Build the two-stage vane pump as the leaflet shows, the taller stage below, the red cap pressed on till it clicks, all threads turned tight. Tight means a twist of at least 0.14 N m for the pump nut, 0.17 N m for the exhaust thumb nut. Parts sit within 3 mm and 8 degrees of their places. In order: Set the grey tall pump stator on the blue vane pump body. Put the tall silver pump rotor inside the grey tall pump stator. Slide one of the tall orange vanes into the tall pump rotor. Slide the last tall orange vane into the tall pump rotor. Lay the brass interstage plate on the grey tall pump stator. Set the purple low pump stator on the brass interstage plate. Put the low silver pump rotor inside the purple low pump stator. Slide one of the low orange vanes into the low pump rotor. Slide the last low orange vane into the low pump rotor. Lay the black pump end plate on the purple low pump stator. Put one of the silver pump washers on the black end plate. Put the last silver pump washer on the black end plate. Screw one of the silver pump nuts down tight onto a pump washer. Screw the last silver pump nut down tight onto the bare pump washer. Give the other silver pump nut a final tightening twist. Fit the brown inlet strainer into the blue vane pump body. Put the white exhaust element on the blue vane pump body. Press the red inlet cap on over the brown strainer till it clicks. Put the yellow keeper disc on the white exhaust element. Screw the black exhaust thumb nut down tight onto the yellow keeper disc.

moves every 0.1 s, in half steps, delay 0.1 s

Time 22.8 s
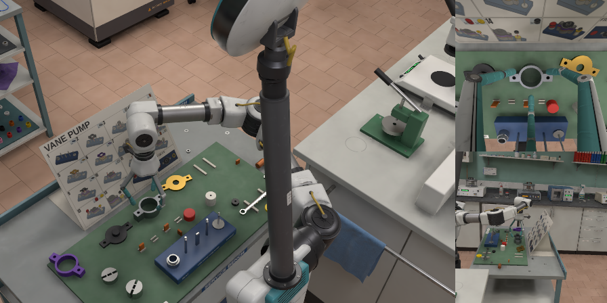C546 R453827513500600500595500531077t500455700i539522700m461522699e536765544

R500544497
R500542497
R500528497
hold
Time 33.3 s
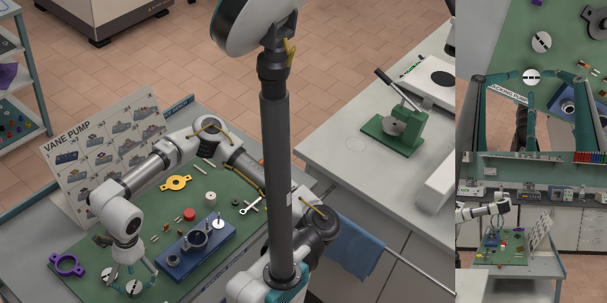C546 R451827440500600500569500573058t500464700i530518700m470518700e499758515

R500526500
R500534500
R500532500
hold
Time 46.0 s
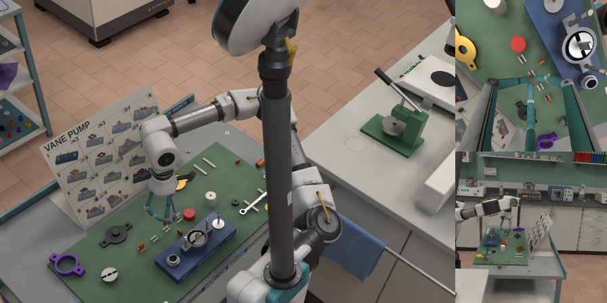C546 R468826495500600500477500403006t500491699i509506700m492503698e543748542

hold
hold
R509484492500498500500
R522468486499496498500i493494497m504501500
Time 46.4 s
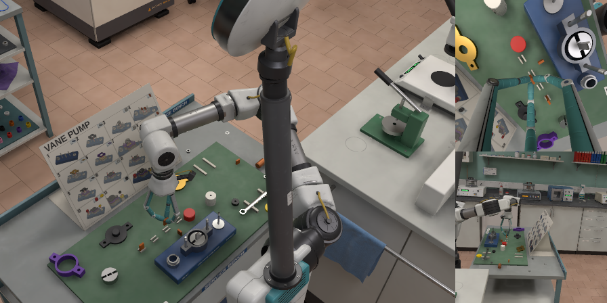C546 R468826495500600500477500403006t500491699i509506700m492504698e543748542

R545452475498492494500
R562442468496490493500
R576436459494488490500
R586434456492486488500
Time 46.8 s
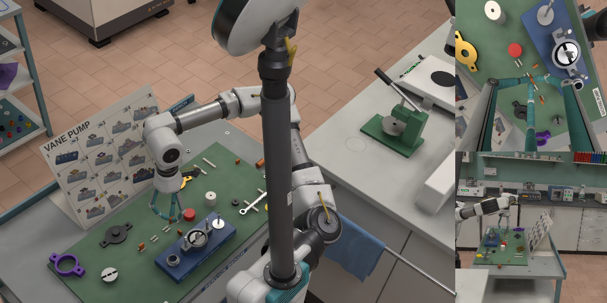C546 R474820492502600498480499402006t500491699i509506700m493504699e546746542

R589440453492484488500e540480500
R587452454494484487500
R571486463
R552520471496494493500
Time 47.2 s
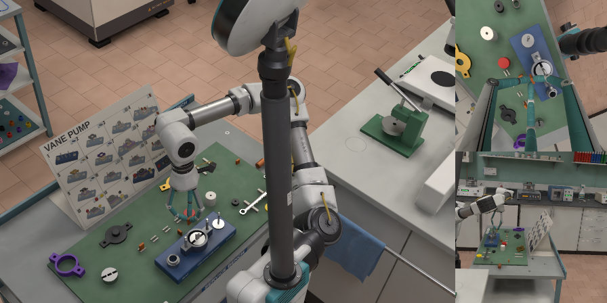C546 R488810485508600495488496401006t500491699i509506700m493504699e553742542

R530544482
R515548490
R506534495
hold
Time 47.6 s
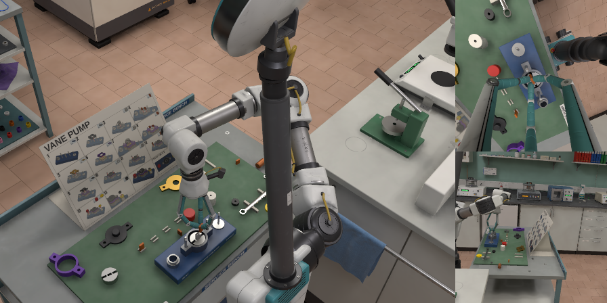C546 R495815481511599494490495401006t500491699i509506700m493504699e554744543

hold
hold
hold
R500500497500498503500
R500502497497496505500
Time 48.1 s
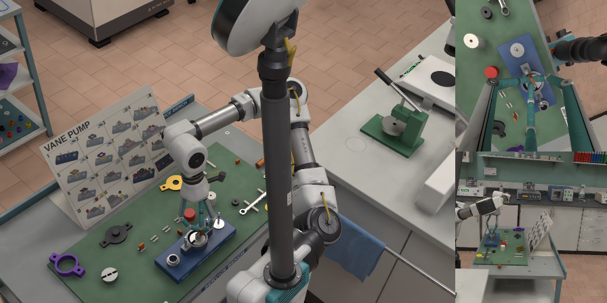C546 R496817481512599494490495401006t500491699i509506700m493504699e554745544

R500504497
R502504499
R500506497
R500506497
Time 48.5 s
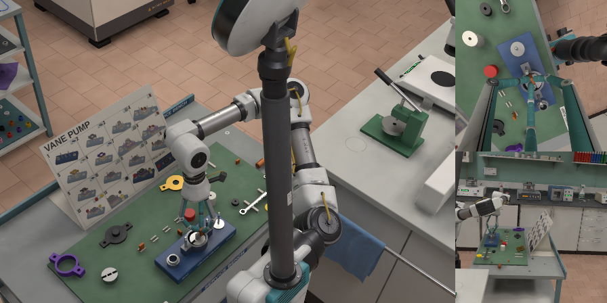C546 R495818481509599492492493401006t500491699i509506700m493504699e555747545

R500508497
R500510497t500502500i492495497m503502499
hold
hold
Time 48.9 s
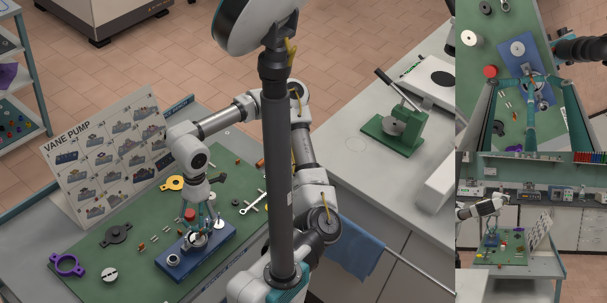C546 R495819481509599492492493401006t500492699i509506700m492503699e555747545

hold
hold
R500506497t500505498i487491494m508499497
R500514497t500518493i472483486m523491490
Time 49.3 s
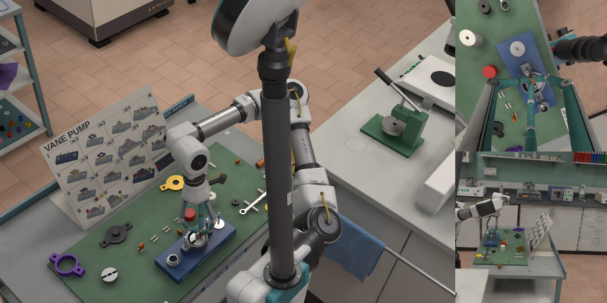C546 R495820481509599492492493401006t500492699i509506700m492504699e555748545

R500516497t500531485i457474472m539482478
R500514497t500527487i461476476m535484481
R500508497t500508497i487490494m511496495
R500504497t500497501i502499500m498503501
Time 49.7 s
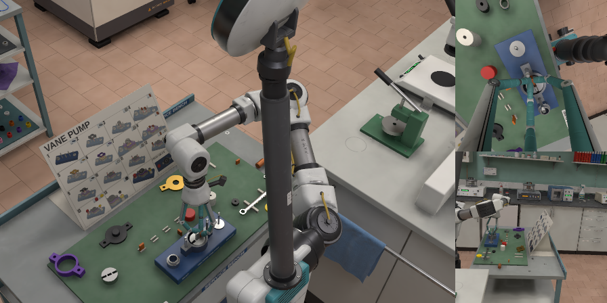C546 R495823481509599492492493401000t500495697i507507699m495500697e555749545

Rt500496501i503499500m497503501
Rt500496501i503500500m497503501
Rt500497500i502500500m497503500
Rt500494500i503502500m495504500
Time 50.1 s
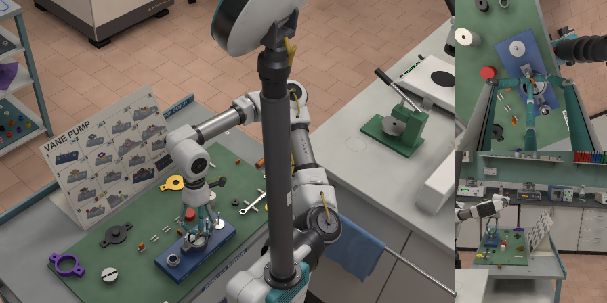C546 R495823481509599492492493401007t500491699i511507700m492502698e555749545

Rt500493501i503501500m495504501
Rt500493501m497503501
Rt500493502
R500496497
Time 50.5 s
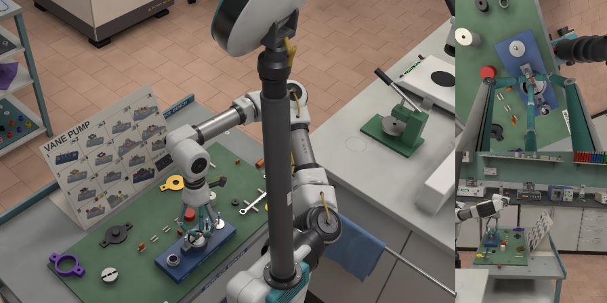C546 R495823481509599492492493401018t500485699i514508700m487507699e555749545

R500478497t500495502
R500454497t500492502i503501500m496502501
R497426497500498500500t500497500e513470491
R493412495501490502500t500501499e509466489
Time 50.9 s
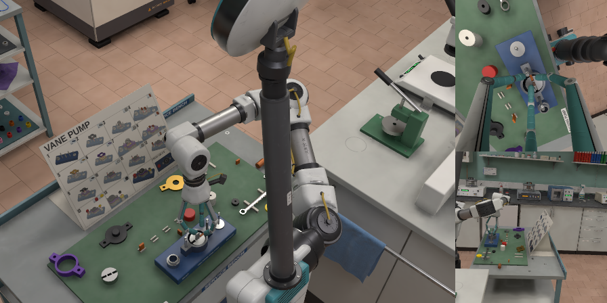C546 R495819481509599492492493401026t500478701i516509700m485509699e555748545

R478424493501460502500t500503499e481472484
R464444489501428502500e454486484
R451464486503400503500e435498482
R446476486501388504500e433506483
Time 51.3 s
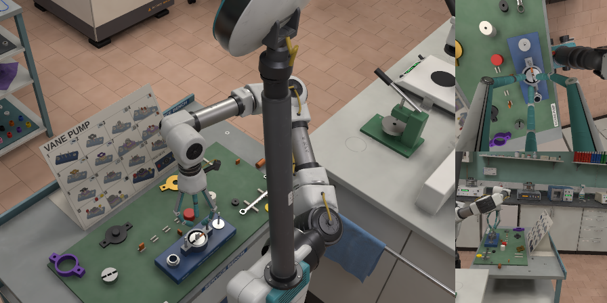C546 R492808481510599495517493402026t500480700i517509700m483509700e553743542

R446488486501382504500
R447500487500382506500
R447512487500380506500
R447522487500380506500
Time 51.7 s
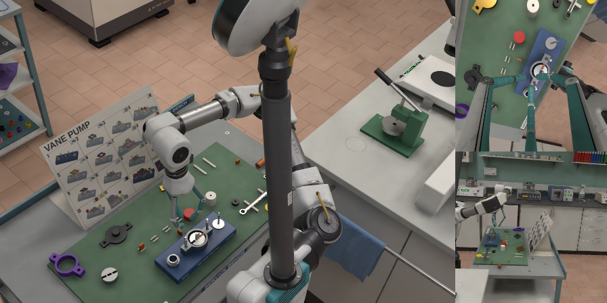C546 R482807479508600502578495438026t500480700i517509700m483509700e539746539

R447526487498380504500
R447530487498380504500
R448532489497380503500e462546498
R448532489495380504500e466544497
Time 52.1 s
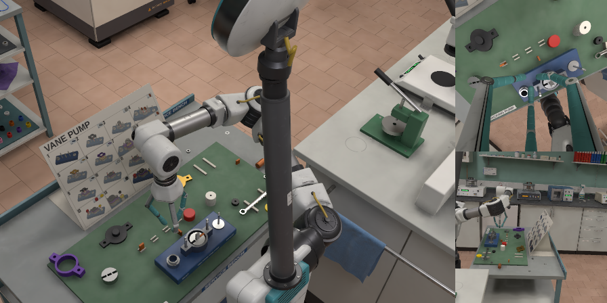C546 R474811478504600504600496492026t500480700i517509700m483509700e532751538

R448532489495380504500e468544496
R446530489494380502500e468546496
R446532489496380501500e471544496
R445532491496382501500
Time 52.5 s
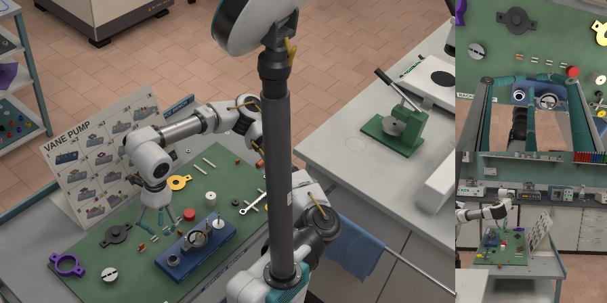C546 R465816477501600503583498556026t500480700i517509700m483509700e526757538

R448534489497386500500
R450536490497396500500
R455540491497424500500
R462540493497454500500
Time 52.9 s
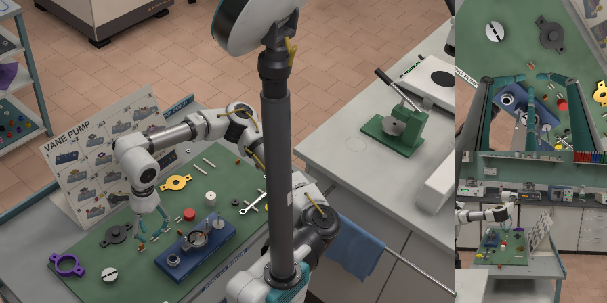C546 R457822476500600501536499593026t500480700i517509700m483509700e520764536

R476528494
R488516495
hold
hold
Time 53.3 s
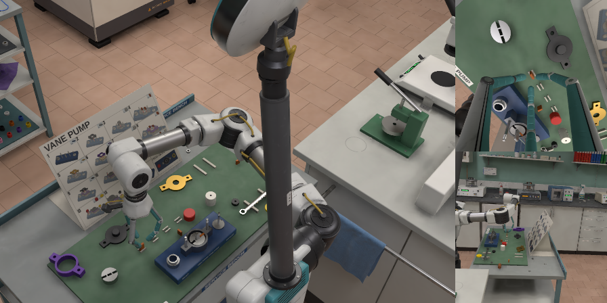C546 R453827475500600500522500597026t500480700i517509700m483509700e517768534

R500498497
hold
R500504497
R500518497500502500500
R500530497
R499534498
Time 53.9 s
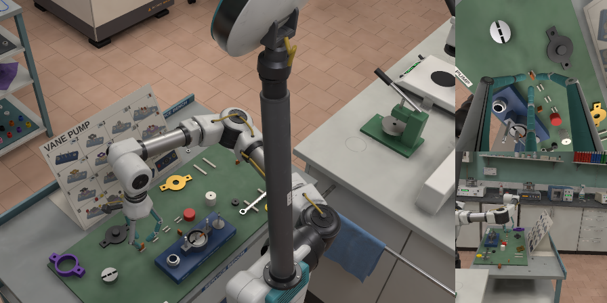C546 R452828475500600500523500597026t500480700i517509700m483509700e517769535

R499528498
R500516497
hold
hold
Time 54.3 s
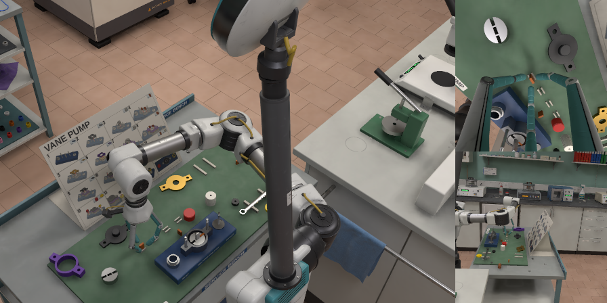C546 R452833475500600499523501597026t500480700i517509700m483509700e517771535

Rt500506500i495497500m505497500
hold
Rt500506500i495497500m505497500
Rt500506500i495497500m505497500
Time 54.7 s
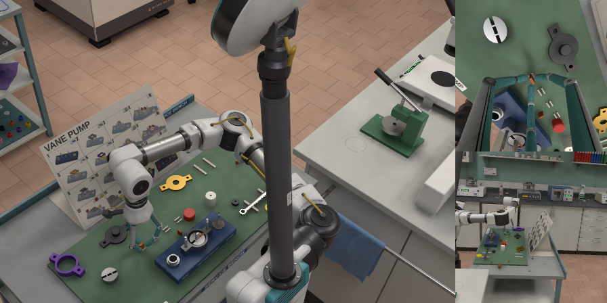C546 R452833475500600499523501597017t500485700i513507700m487507700e517771535

Rt500506500i495497500m505497500
Rt500506500i495497500m505497500
Rt500500499i499500499m506497499
Rt500505498i493496497m505498498
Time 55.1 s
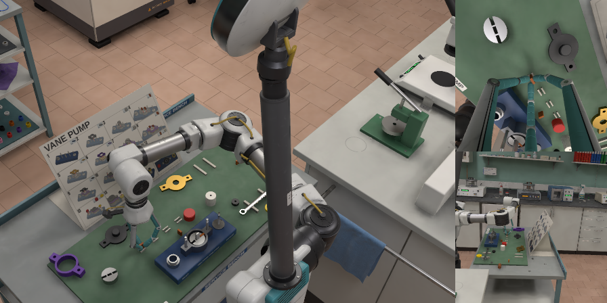C546 R452833475500600499523501597007t500491700i510506701m492504700e517771535

R500492497i491495496
R500476497m503500498
R500462497i493495497m504500498
R500454497
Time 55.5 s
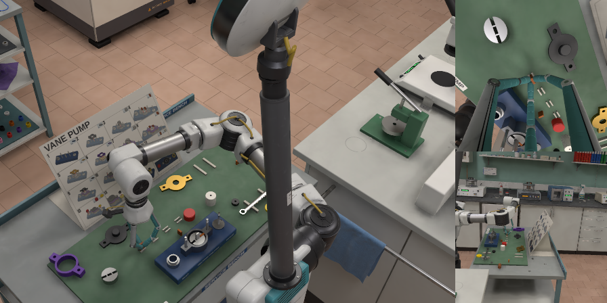C546 R452832475500600499523501597005t500492699i509506700m493503699e517771535

R500460497i494494497
hold
R500488497
hold
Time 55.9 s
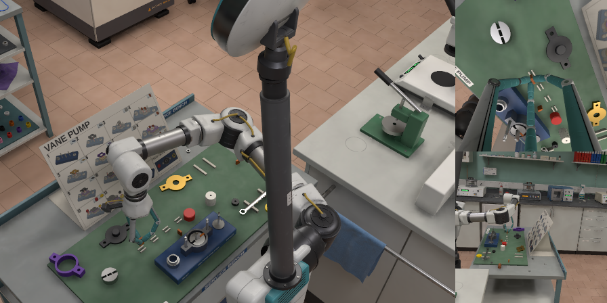C546 R452826475500600499523501597005t500493699i510506700m494503699e517768534

Ri493494497m504501499
hold
R503494497
R515480495501500502500
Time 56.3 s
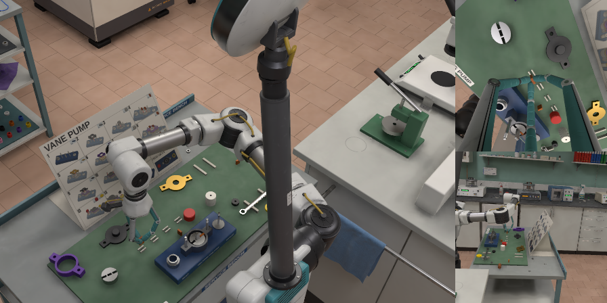C546 R452826475500600499523501597005t500493699i510506700m494503699e517768534

R530462495
R556444494501498504500
R580430495500498506500
R600424494498496507500e571462534
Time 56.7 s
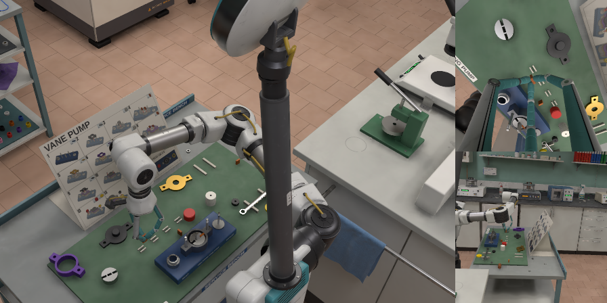C546 R456821475499600500523500597005t500493699i510506700m494503699e519765536

R611418495498496507500e590440534
R618418494497496505500e598438532
R618424494497496505500e597448527
R607458493498496504500
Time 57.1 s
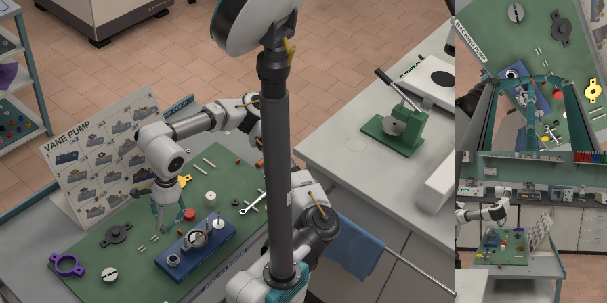C546 R473809474494600499521502598005t500493699i510506700m494503699e532757541

R591500493498498504500i492496498m504498499
R566540494498498501500
R544566496
R523570496
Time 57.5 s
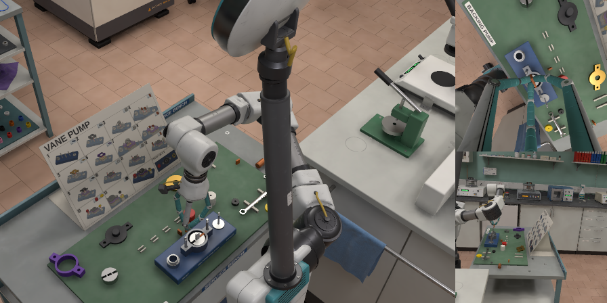C546 R488806473491600498519504598005t500493699i509506700m493502699e544755545

R510564497i493494497m505500498
R505542496
R502522496
hold
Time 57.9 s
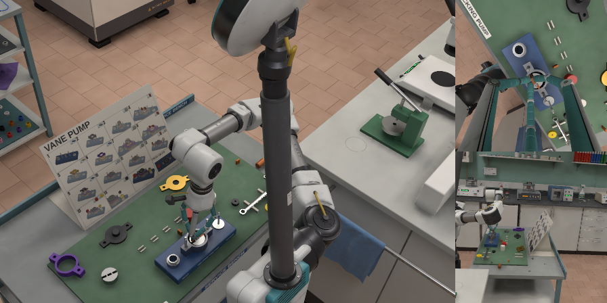C546 R491816473492600497519504598004t500493699i509506700m494502699e546761547

hold
hold
hold
R499500496504502502500
R497500497505506503500
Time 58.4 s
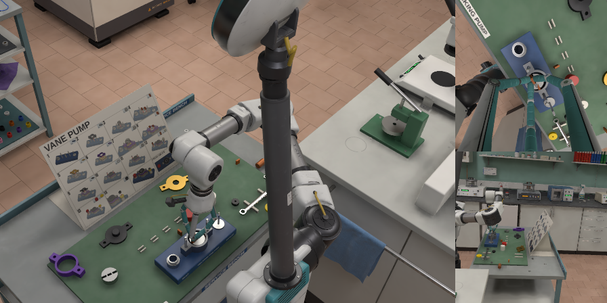C546 R491817473492600497519504598004t500493699i509506700m494503699e546761547

R499502496505506503500
R499504496
R499506496
R499506496
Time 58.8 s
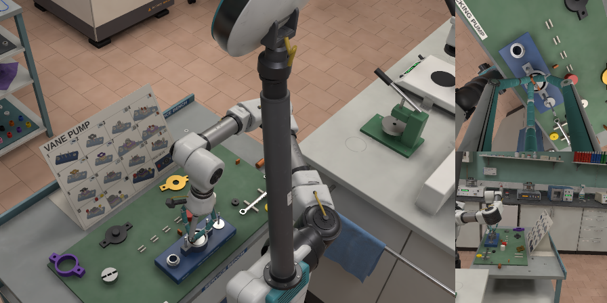C546 R491818473490600500522502598004t500493699i509506700m494503699e545760547

R500508497
R500508497
R500506497i493493497m505501499
hold
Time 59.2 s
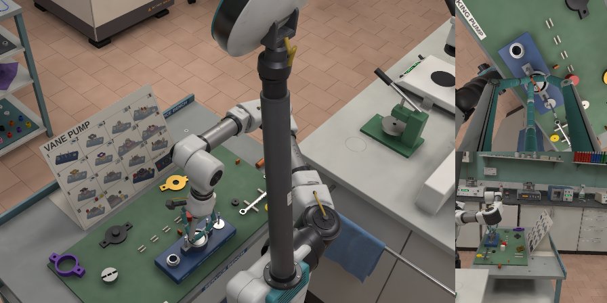C546 R491820473490600500522502598004t500493699i510506700m494503699e545761547

hold
Ri492496497m504498499
hold
hold
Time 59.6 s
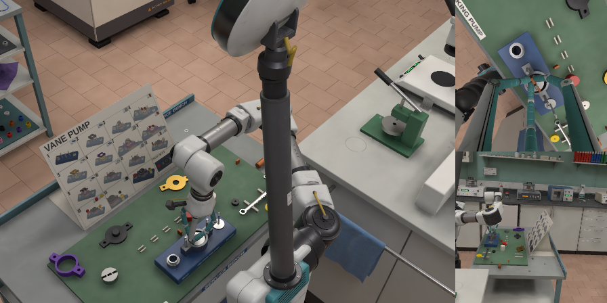C546 R491820473490600500522502598004t500493699i509506700m494502699e545761547

R500506497t500513495i482488492m516493493
R500514497t500526488i465479480m532484482
R500518497t500538479i450470465m546476468
R500516497t500529486i461476476m536480478
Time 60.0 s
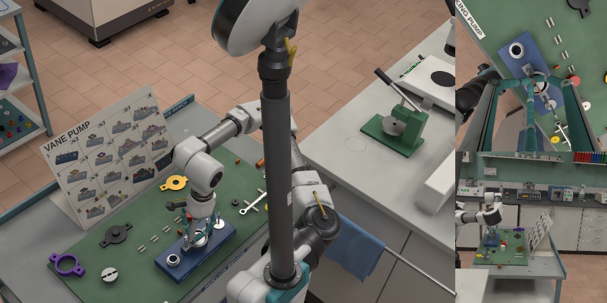C546 R491821473490600500522502598000t500495698i508506700m496501698e545762547

Rt500509497i487491495m512493495
Rt500498501i502500501m499501501
Rt500497501i502500501m498501501
Rt500497500i502500500m498502500
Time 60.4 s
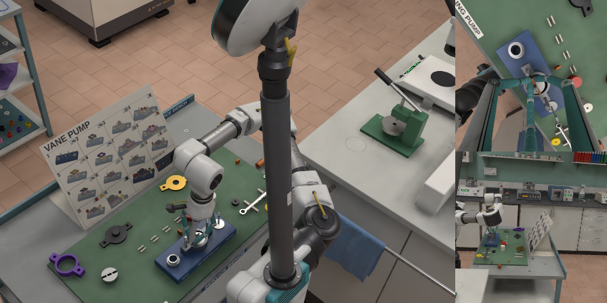C546 R491823473490600500522502598004t500493699i510507701m494501699e544763547

Rt500497500i502501500m498502500
Rt500494500i504502499m495504500
Rt500494500m494504500
Ri501501499m495504500
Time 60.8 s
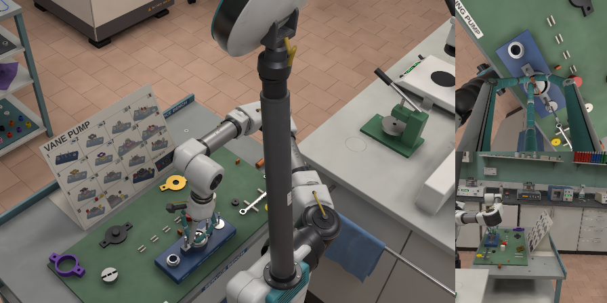C546 R491823473490600500522502598014t500487699i514508700m490505699e544763547

Rt500498501m498502501
R499494496i500499500
R499476496i500499500m499501501e510484499
R500454497t500497500i502501500m497503500
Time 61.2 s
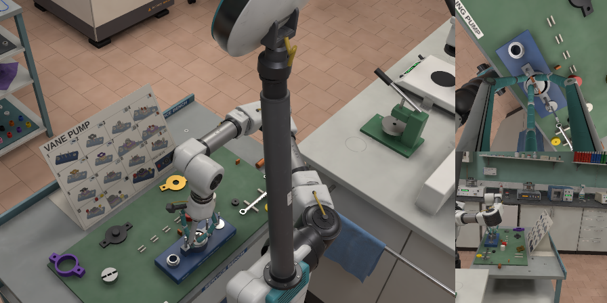C546 R491823473490600500522502598019t500484700i514508700m487507700e544763547

R500430497t500491500i507504500m492505500
R498414504500502500500t500487500i511507500m488507500
R491414526500514500500t500484500i514508500m486508500
R485422553500530497500t500484500i515509500m485508500
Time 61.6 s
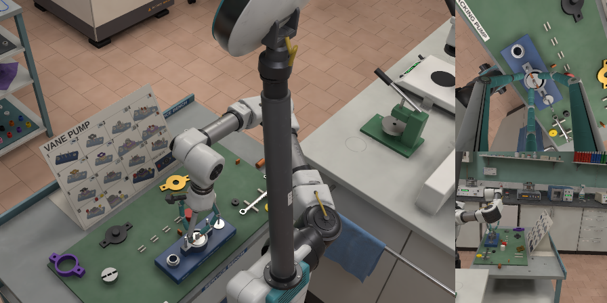C546 R491812474490599500522502597042t500472700i523513700m477514700e545758546

R475448585500550497500t500485500i514508500m487508500
R469474608500566494500m491505500
R465506619499574496500e553514515
R465530622499576496500e547522515
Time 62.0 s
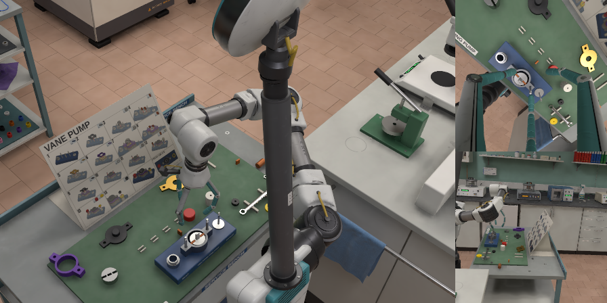C546 R487804488492600502548502588077t500455700i539522700m461522700e551755547

R465546622499574496500e546528516
R465552622499574496500
R465554622499574496500
R465554622497574497500
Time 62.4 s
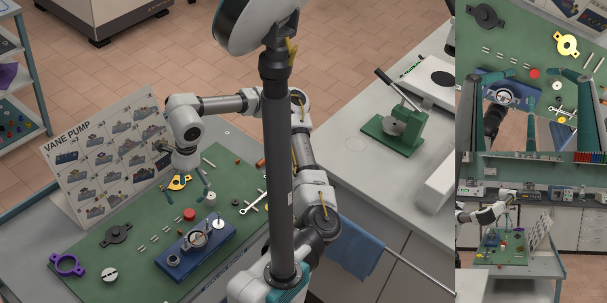C546 R481812508497600503580501560078t500455700i539523700m461523700e558759549

R466554621497574497500
R465556619497572497500
R469558611497566497500
R472558600497556500500
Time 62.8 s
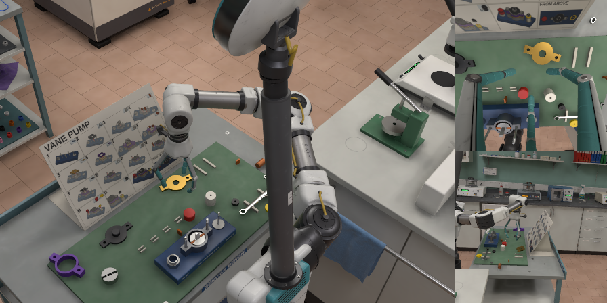C546 R476821528500600501597500523078t500455700i539523700m461523700e560764550

R478552579500538500500
R484544556
R491528529
R496514511
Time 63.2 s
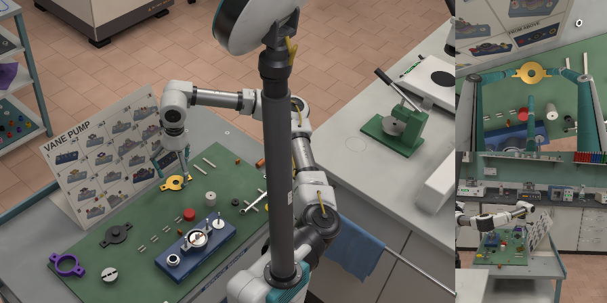C546 R473829541501600500600499502078t500455700i539523700m461523700e560768551

hold
hold
hold
R499510496
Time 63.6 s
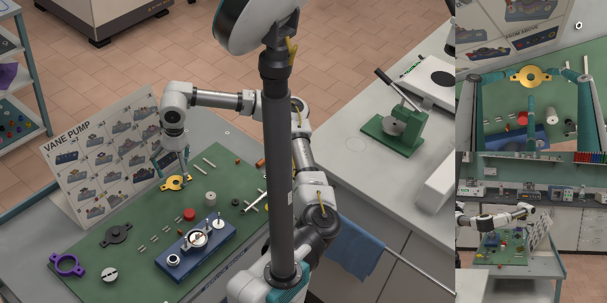C546 R472831542500600500600500502078t500455700i539523700m461523700e560769551

R499522496
R499532496e504512502
R500536497e504510502
R500532497e504510502
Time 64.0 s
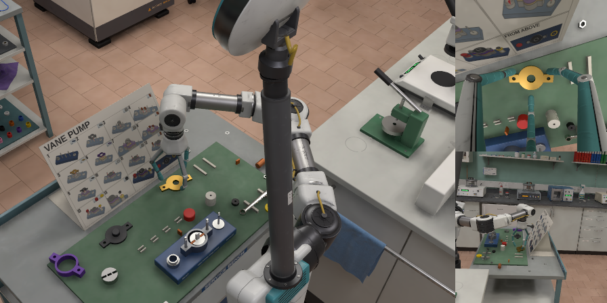C546 R472835542500600500600500502078t500455700i539523700m461523700e560770552

R500526497e504512502
R500518497e504512502
hold
hold
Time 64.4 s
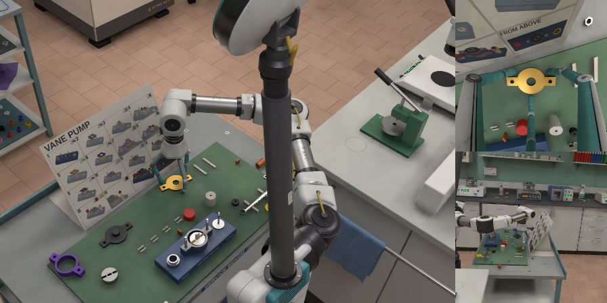C546 R472838542500600500600500502078t500455700i540523700m461523699e560771552

Rt500503500i497499500m502499500
Rt500505500i496498500m504497500
hold
Rt500505500
Rt500505500i496498500
Rt500505500
R500504497500500500500t500505500m500500501
Rt500505499i496497500m499500500
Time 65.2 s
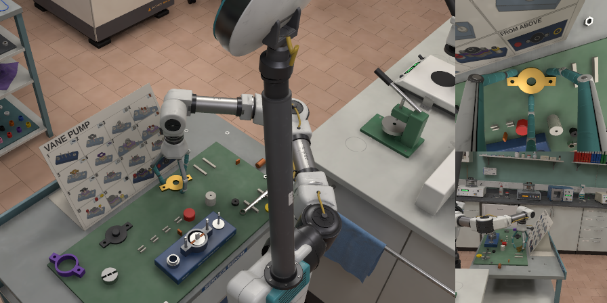C546 R472838542500600500600500502074t500459700i539523699m462522699e560772552

Rt500506499
Rt500505500i496497500
R500504497t500499500
Rt500499500
Ri496497500
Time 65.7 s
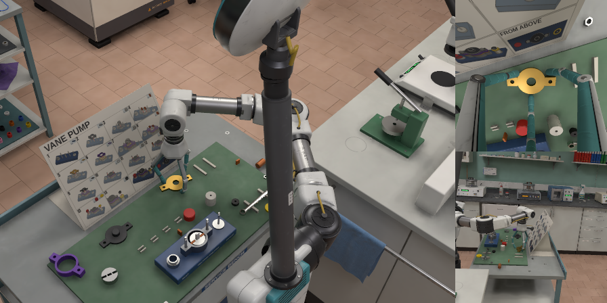C546 R472838542500600500600500502071t500462699i537521699m461522699e560772552

hold
Ri496498500
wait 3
Ri499499500m501500500
Rt500506499i493496499m507496500
Rt500511498i486492498m514493498
Rt500513497i483490497m517490497
R500500497m514492498
R500486497t500513498i485490497m514492498
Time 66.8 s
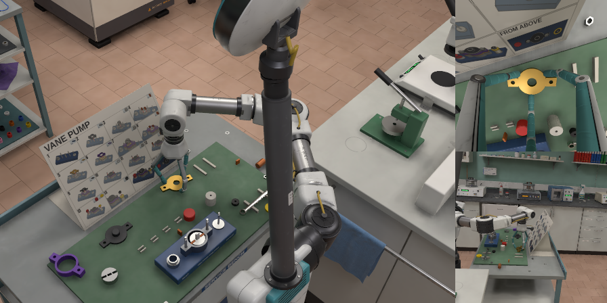C546 R472839542500600500600500502061t500466698i532519698m466520698e560772552

R500470497
R500454497
R500446497i485489497
R502458496
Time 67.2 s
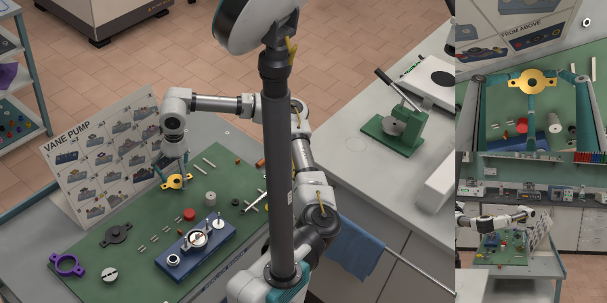C546 R472835542500600500600500502060t500467699i532519699m466520699e560770551

hold
hold
hold
hold
